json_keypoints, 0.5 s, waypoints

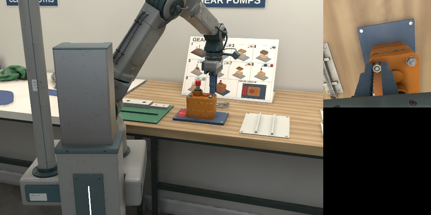R 350 -386 105, -1 0 -100, -93 36 0, 12. Camera -1068 -212 492, 95 2 -31, 2 -100 -1
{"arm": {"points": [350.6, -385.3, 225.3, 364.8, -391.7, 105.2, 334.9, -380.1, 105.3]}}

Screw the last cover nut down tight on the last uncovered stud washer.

{"arm": {"points": [351.3, -386.5, 225.2, 352.1, -397.4, 105.3, 350.9, -377.1, 105.1]}}
